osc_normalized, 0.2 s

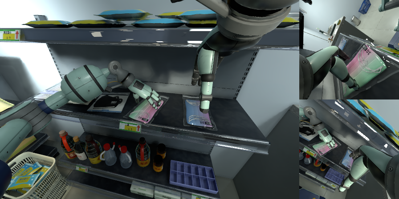R 382 -42 238, 0 0 -100, 100 0 0, 96, tips 15 -12 123, 21 106 124, 4 106 125, -13 107 122. L 590 133 38, 39 -12 -91, 24 97 -3, 92, tips 15 8 124, 21 -96 127, 4 -101 125, -12 -101 122. Camera 136 19 362, 82 18 -54, 21 -98 0

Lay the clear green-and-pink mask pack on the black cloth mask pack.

[0.000, 0.000, 0.000, 0.000, 0.000, 0.000, -1.00, 0.000, 0.000, 0.000, 0.000, 0.000, 0.000, 0.000, 0.000, 0.000, 0.000, 0.000, 0.000, 0.070, -0.018, -0.010, 0.008, -0.002, -0.021, -0.91, 0.000, 0.000, 0.000, 0.000, 0.000, 0.000, 0.000, 0.000, 0.000, 0.000, 0.000, 0.000]
